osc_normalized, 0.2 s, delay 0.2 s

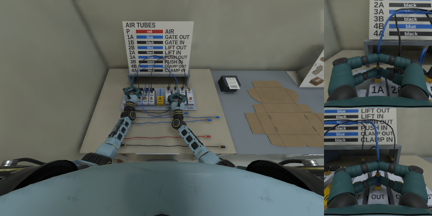R 560 -98 97, 100 0 1, 0 -100 0, 0, tips 19 -5 108, 19 6 108, -19 9 110, -19 -9 110. L 615 200 99, 100 0 2, 0 -100 0, 0, tips 19 5 108, 19 -6 108, -19 -9 110, -19 9 110. Base. Head 0 60. Camera 109 0 682, 50 0 -87, 0 -100 0

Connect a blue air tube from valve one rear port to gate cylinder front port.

[-0.001, 0.001, 0.063, 0.000, 0.000, 0.000, 0.99, 0.000, -0.060, 0.034, 0.000, 0.073, 0.049, 0.000, 0.069, 0.056, 0.000, -0.069, 0.057, 0.001, -0.005, 0.061, 0.000, 0.000, 0.000, 1.00, 0.000, 0.061, 0.035, 0.000, -0.066, 0.055, 0.000, -0.068, 0.062, 0.000, 0.069, 0.063, 0.000, 0.000, 0.000, 0.000, 0.000]
